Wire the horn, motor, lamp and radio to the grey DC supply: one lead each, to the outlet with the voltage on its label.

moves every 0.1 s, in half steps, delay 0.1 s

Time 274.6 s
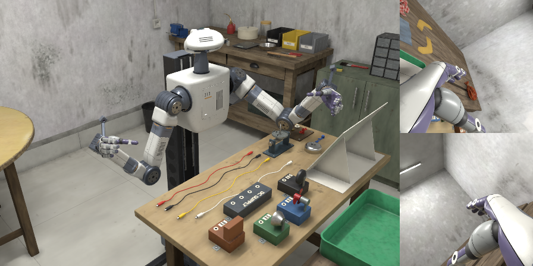C527 R436659548592486464461457418096t515488623i521606624m504606625r487607622l472604602e439740623 L622641598424488437437491577096t515512623i521394624m504394625r487393622l472396602e613707695

hold
R500498500 L500498500
R500490500e500490500 L500490500e500490500
R500478500e500478500 L500478500e500478500
R500468500e502466501 L500468500e500466500
R500460500e500460500 L500460500e500460500
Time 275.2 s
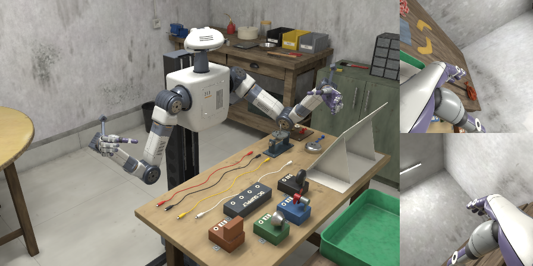C527 R436657548592486464461457418096t515488623i521606624m504606625r487607622l472604602e439738623 L622639598424488437437491577096t515512623i521394624m504394625r487393622l472396602e613705694

R500450500e496454499 L500450500e503452499
R500444500e492452497 L500444500e503448497
R500446500e495452496 L500446500e503450499
R500452500e498454499 L500454500e500454500
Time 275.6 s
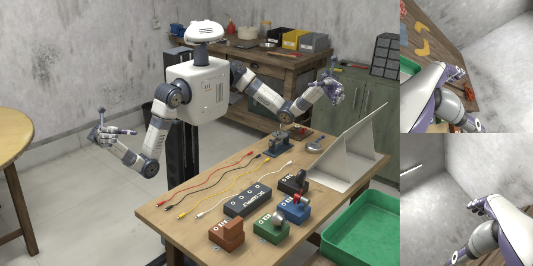C527 R436647548592486464461457418096t515488623i521606624m504606625r487607622l472604602e438729623 L622629598424488437437491577096t515512623i521394624m504394625r487393622l472396602e614696694

R500456500e502456501 L500458500e500456500
R500456500e500456500 L500456500e500456500
R500458500e502458501 L500458500e500458500
R500458500e502458501 L500458500e500458500
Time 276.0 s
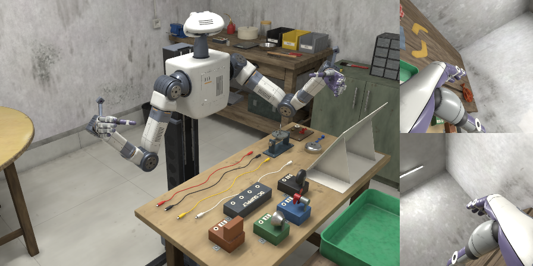C527 R436638548592486464461457418096t515488623i521606624m504606625r487607622l472604602e438719623 L622620598424488437437491577096t515512623i521394624m504394625r487393622l472396602e614687694

R500456500e502456501 L500456500e500456500
R500456500e502456501 L500456500e500456500
R500456500e500456500 L500456500e500456500
R500458500e502458501 L500458500e500458500
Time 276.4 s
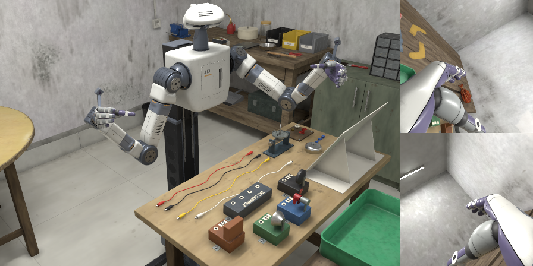C527 R436629548592486464461457418096t515488623i521606624m504606625r487607622l472604602e438711623 L622611598424488437437491577096t515512623i521394624m504394625r487393622l472396602e614678694

R500456500e500456500 L500456500e500456500
R500456500e500456500 L500456500e500456500
R500456500e500456500 L500456500e500456500
R500456500e502456501 L500456500e500456500
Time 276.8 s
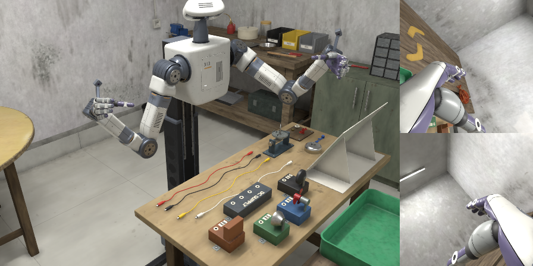C527 R436620548592486464461457418096t515488623i521606624m504606625r487607622l472604602e438702623 L622602598424488437437491577096t515512623i521394624m504394625r487393622l472396602e614669694

R500458500e502456501 L500458500e500456500
R500458500e502456501 L500458500e500458500
R500456500e500456500 L500456500e500456500
R500456500e500456500 L500456500e500456500
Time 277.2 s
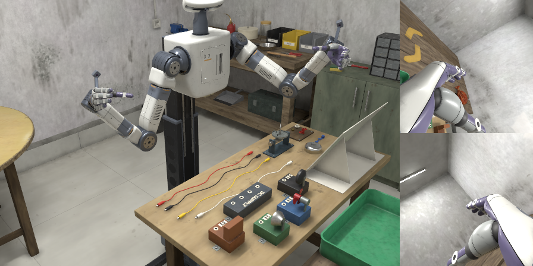C527 R436611548592486464461457418096t515488623i521606624m504606625r487607622l472604602e438693623 L622593598424488437437491577096t515512623i521394624m504394625r487393622l472396602e614660694

R500458500e501456503 L500458500e499458502
R500466500e507458505 L500466500e497462503
R500478500e509470505 L500478500e497474503
R500488500e506484502 L500488500
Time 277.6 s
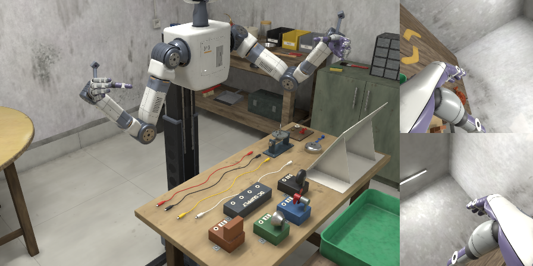C527 R436603548592486464461457418096t515488623i521606624m504606625r487607622l472604602e439684623 L622585598424488437437491577096t515512623i521394624m504394625r487393622l472396602e614652694

hold
hold
hold
B500495500
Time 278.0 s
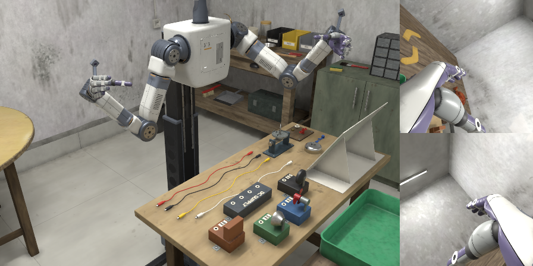C527 R436602548592486464461457418096t515488623i521606624m504606625r487607622l472604602e439682623 L622584598424488437437491577096t515512623i521394624m504394625r487393622l472396602e613650695

B500485500
B500472500
B500459499
B500449499
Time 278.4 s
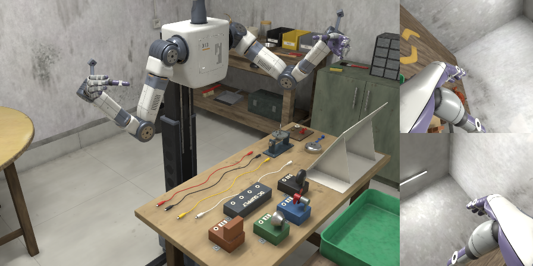C527 R433601545592486464462457419096t515488623i521606624m504606625r487607622l472604602e435682619 L619584595424487437437491577096t515512623i521394624m504394625r487393622l472396602e609650690

B500443500
B501440500
B501439499
B500442499
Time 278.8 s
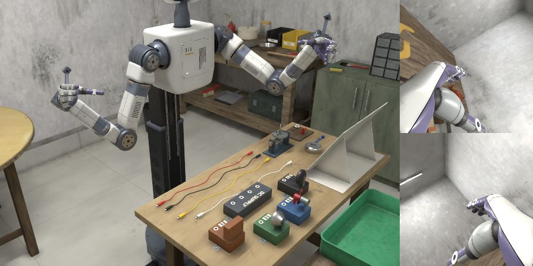C527 R414602526592486464461457418096t515488623i521606624m504606625r487607622l472604602e418682602 L599583576424488437437491577096t515512623i521394624m504394625r487393622l472396602e592650673

B500448500
B500457500
B500468499
B500481499
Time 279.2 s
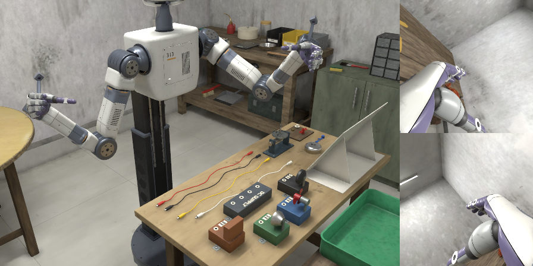C527 R396602509592486463461457418096t515488623i521606624m504606625r487607622l472604602e401682586 L582583559423488437437491577096t515512623i521394624m504394625r487393622l472396602e575650656

hold
hold
hold
hold
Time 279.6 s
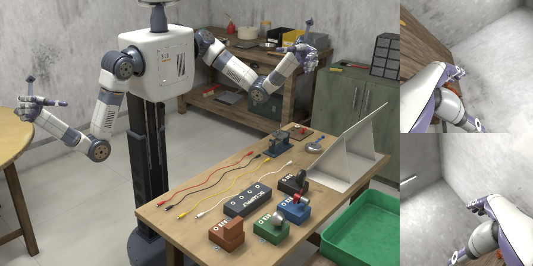C527 R394602507592486463461457418096t515488623i521606624m504606625r487607622l472604602e397682582 L580584556423488437438491578096t515512623i521394624m504394625r487393622l472396602e572650653

hold
B500500500
E512502
E538505
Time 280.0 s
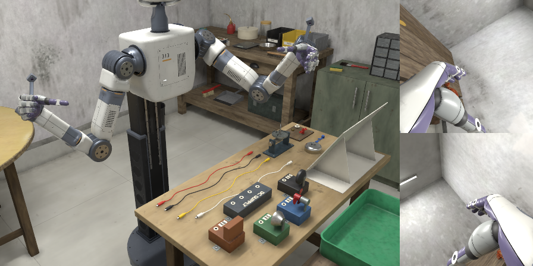C527 R394602507592486463461457418096t515488623i521606624m504606625r487607622l472604602e398682583 L580583556423488437438491578096t515512623i521394624m504394625r487393622l472396602e572650653

E567510
E585512
E581512
E555508
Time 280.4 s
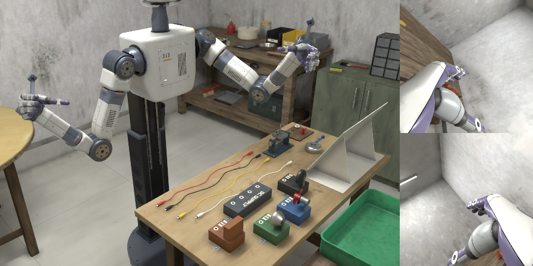C527 R394602507592486463461457419096t515488623i521606624m504606625r487607622l472604602e398682583 L580583556423488437438491578096t515512623i521394624m504394625r487393622l472396602e572650653

hold
hold
hold
L500500500
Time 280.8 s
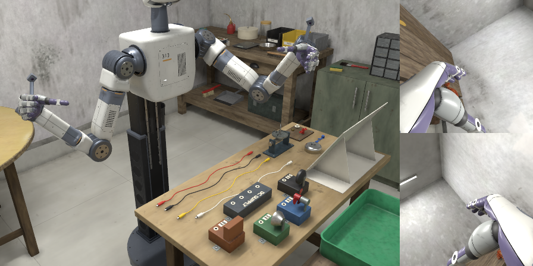C527 R394602507592486463461457419096t515488623i521606624m504606625r487607622l472604602e398682583 L580583556423488437438491578096t515512623i521394624m504394625r487393622l472396602e572650653

hold
hold
hold
Li499500500m500505500r500501500
Li497500500m500529496r500518501l500505503
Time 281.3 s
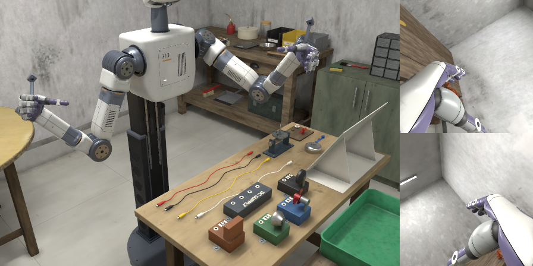C527 R394602507592486463461457418096t515488623i521606624m504606625r487607622l472604602e398682583 L580583556423488437438491578096t515512623i521394624m504394625r487393622l472396602e572650653

Li496500500m501553477r501547490l503533506
Li495500500m502551460r502562461l507560489
Lm502529456r502542450l507556460
Lm501510473r501516459l502527455
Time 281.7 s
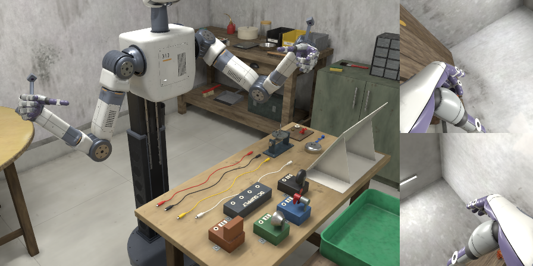C527 R394602507592486463461457418096t515488623i521606624m504606625r487607622l472604602e398682583 L580583556423488437438491578076t515512623i517395624m505447602r488444608l476433607e572650653

hold
Lm500501497l500499493
Lr501500498l501500498
Rm500498500 Ll501500498
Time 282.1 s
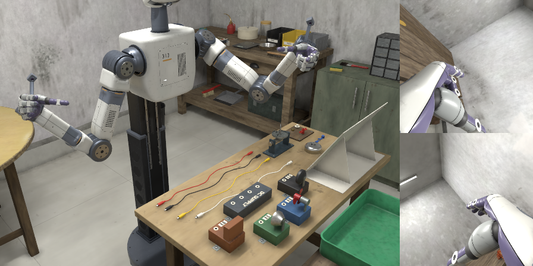C527 R394602507592486463461457418096t515488623i521606624m504606625r487607622l472604602e398682583 L580584556423488437438491578072t515512623i515395624m506457575r490460567l478461563e572650653

Ri498500500m500481499r500489501l500498501
Ri496500500m500456485r500458494l502476507 Ll500500498
Ri495500500m502446462r502437467l506446496
Rm502460457r503451448l507440468
Ri498500500m502484470l505463455
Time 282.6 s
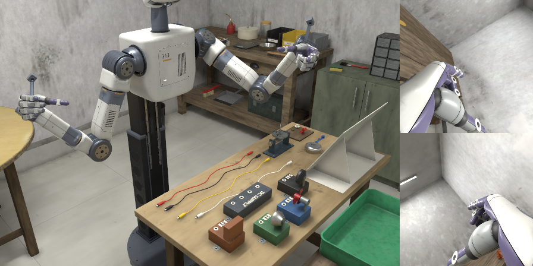C527 R394602507592486463461457418080t515488623i517606624m504560608r488561612l474575609e398682583 L580583556423488437438491578072t515512623i515395624m506457574r490460567l479461560e572650653

Rl501490466
Rm500499494l500500486
Rm500500496r500500498l500502495
Rm500500497r500501496l500501497
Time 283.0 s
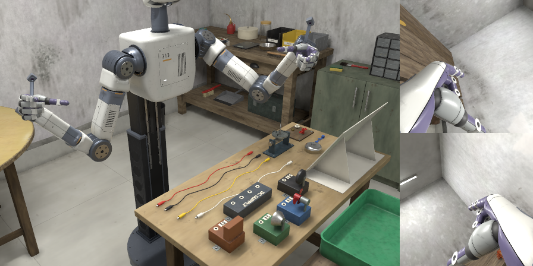C527 R394602507592486463461457418072t515488623i515605624m506544577r490540571l478538563e398682583 L580583556423488437438491578072t515512623i515395624m506457574r490460567l478461560e572650653

hold
Rr500500498
R507504496503500500500t500511502i500489502r500500499 L500506503501498499500t500489502i500517502
R515512487507498501500 L496516507504496498500
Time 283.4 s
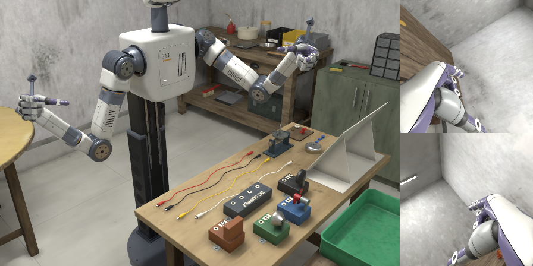C527 R394602507592486463461457418072t515488623i515606624m506544575r490540567l478539560e398682583 L580583556423488437438491578072t515512623i515395624m506457574r490460567l478461560e572650653

R531524477513494504500t500514501i500487501 L495530514508490497500t500486501i500514501
R547536465520492508500t500510500i500489500 L491546521513486496500t500490500i500510500
R564550456527492509500t500509499i500490499 L488562530517482494500t500491499i500510499
R581564450533490512500t500509499i500490499 L484578537520478494500t500491499i500510499
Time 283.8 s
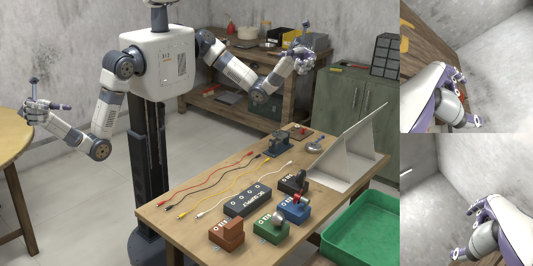C527 R400606503594492466465463414048t515504625i515589626m506544575r490540566l478539560e397682584 L579589558427493432433488573046t515496625i515414626m506457574r490460567l479461560e572653658

R590574450537490513500t500510500i500488500 L484586540521476493500t500490500i500512500
R594578454537492516500t500511500i500488500 L482588541522476491500t500489500i500512500
R597582463537492519500t500510500i500488500 L481590543524478492500t500490500i500510500
R596584473534492519500t500509500i500493500e500500497 L480588541524478492500t500490500i500505500
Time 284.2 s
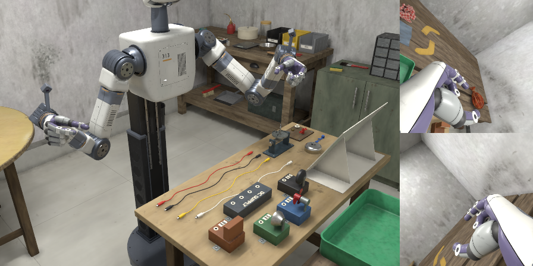C527 R417621493596508472474482405029t515515625i515575625m506544574r490540566l478539560e395682586 L576606566439507421421482559027t515485625i515429625m506457574r490460567l479461560e569661673

R596586478534494519500t500509500 L481590540521478492500t500491500i500503500
R594586485534496522500t500501499i500497499 L481588540521478492500t500492498i501511497m500500499r500500499l500500499
R597590494533496523500t501515496i502482495m500500498r500500498l501500498 L481590540521478492500t500497500i500501500m500499500
R595590502532498525500t500505499i500495499m500500499r500500499l501500499 L481588540522476491500t500491498i501509498m500500499
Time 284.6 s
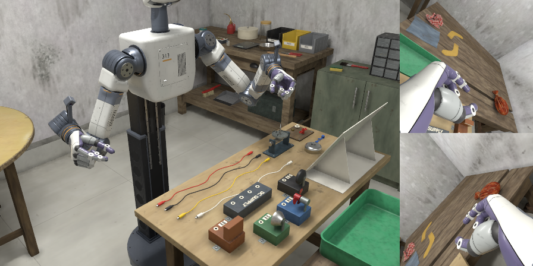C527 R437639489594527481479503402015t515525624i516567625m506544574r490540566l478539560e395682585 L573625574453522414412478542011t515473624i515437625m506457574r490460566l478461560e563668685

R595592511530498526500t501518495i502485495m500500498r500500498l500500498 L481590540524476492500t502479494i503517494m500500497r500500497l501500497
R592590519526500528500t500498501i499503502m500500501r500500501l500500501 L481588540524476492500t500498500i500501500m500500501r499500500l501500500
R593590528522502529500t501509497i501491497m500500499r500500499l500500499 L480588539523478494500t499509502i498488503
R591588538520502531500t499490503i498512503m500500502r500500501l500500501 L481588537522476491500t499511503m500500502r500500502l500500502
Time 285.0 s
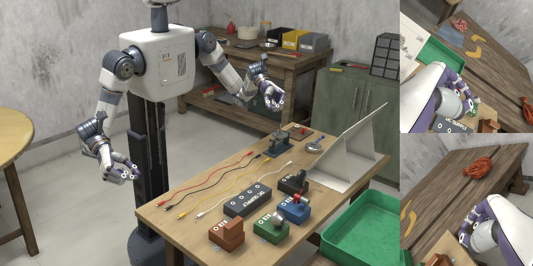C527 R456658491588546489479519404000t516538621i517554622m506544573r490540565l479539558e398683584 L570644582470538413405478524000t516461621i517448622m506457572r490460564l479461558e554673694

R589586546518502531500i498511503m500500501 L481588537524476492500
R587584556513504532500 L481588534524474492500
R588578568508506532500 L482588533525472491500e447522515
R588568579502506532500i500501500e535512528 L481588532527472490500
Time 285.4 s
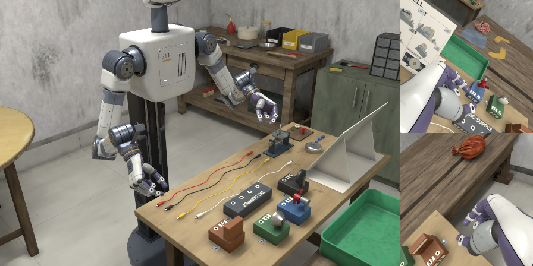C527 R473677501576565494472525407010t515530624i515564625m506544574r490540566l478539559e406685586 L567662590487553416402481504011t515472624i515435625m506457574r490460566l479461560e542679700

R585552590494506530500e507504515 L485584530528470491500
R583540602486506526500e503502517 L485582524531468491500
R573526603482506519500e502502516 L486572517529468490500
R560514596479504510500e505502521 L490560510527472490500
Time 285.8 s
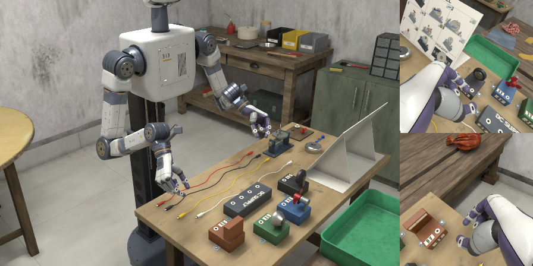C527 R490689519561579488463515408011t515528624i515565625m506544574r490540566l478539559e410687591 L564680596507568427403489480011t515472624i515435625m506457574r490460566l479461560e532683700

R545506580482502505500e497500509 L493544504521478493500
R532502559486500500500e497500503 L496528501515484495500
R518500534492500500500e499500501 L497516500511490497500
R506500514e500500503
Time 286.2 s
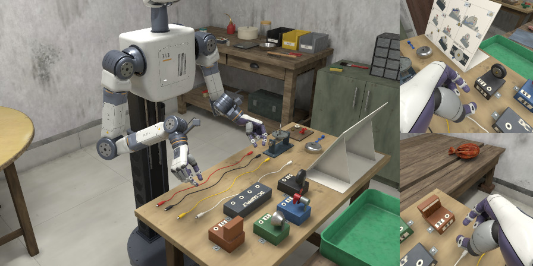C527 R500690535557579477460501408011t515528624i515565625m506544574r490540566l478539559e410687593 L563690598522577441407498464011t515472624i515435625m506457574r490460566l479461560e526686694

hold
hold
hold
R501504499499498504500 L506502503504502498500
R501508499497494511500 L511506505511506497500
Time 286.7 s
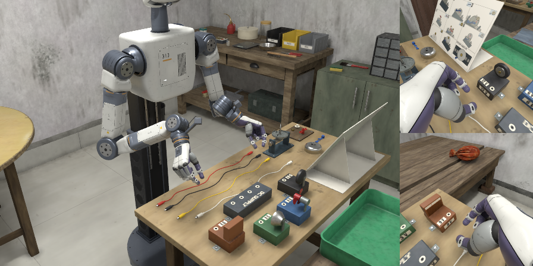C527 R500690536557579476460500408011t515528624i515565625m506544574r490540566l478539559e410687594 L563691598523579443408500462011t515472624i515435625m506457574r490460566l479461560e525686692

R504514498496488521500 L521512509521512495500
R504518498495484528500 L529516514530516492500
R506526500494482538500 L537518519538522489500
R507530498492478543500 L543520525542526488500
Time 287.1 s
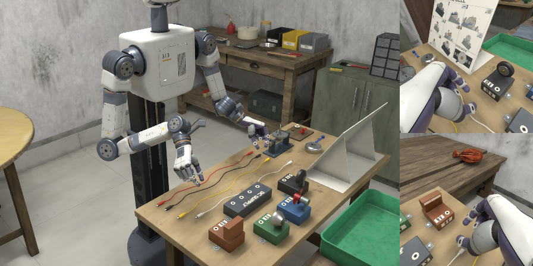C527 R501693536548585477467493406011t515528624i515565625m506544574r490540566l478539559e411687590 L567693600523585452405508469011t515472624i515435625m506457574r490460566l479461560e530685693

R507532498492476545500e515494456 L549520527545526488500
R507534498492476545500 L550520529545526488500
R507534498492476545500 L549520527545526488500
R508536500492476545500 L549520527545528488500e557466516
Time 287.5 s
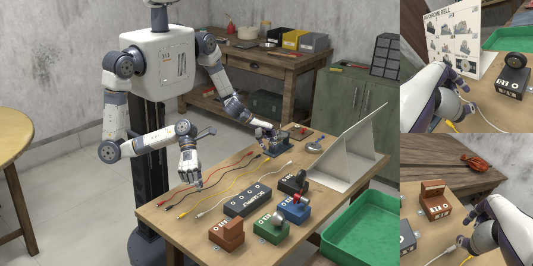C527 R501700536523595477487480403011t515528624i515565625m506544574r490540566l478539559e414686582 L576697607524594476403522491011t515472624i515435625m506457574r490460566l479461560e541680697

R507536501491476547500 L550522529548528488500e555464514
R507536501491476547500 L550520529546526486500e548466513
R507534498492476545500 L547522526545526488500e541470512
R508536500492476545500 L543526525545526488500e537470511
